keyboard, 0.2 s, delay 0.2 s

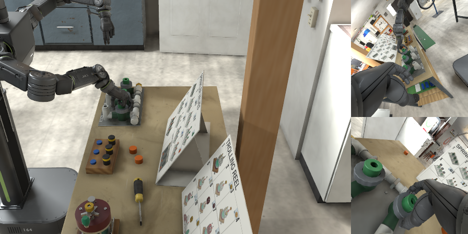R -236 929 1433, 0 100 0, 100 0 6, 59, tips 7 4 104, 22 75 106, 7 76 105, -8 33 49, -18 33 45. L -357 792 1859, 1 100 0, -29 0 96, 31, tips 13 -17 105, 20 -61 105, 6 -61 105, -9 -34 55, -18 -32 50. Base. Camera 995, 0 56 83, 100 -1 0

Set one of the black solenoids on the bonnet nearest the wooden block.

R> r16 s4 q2 z14 thumb 1 1 0 middle -1 -2 0 ring 0 0 1
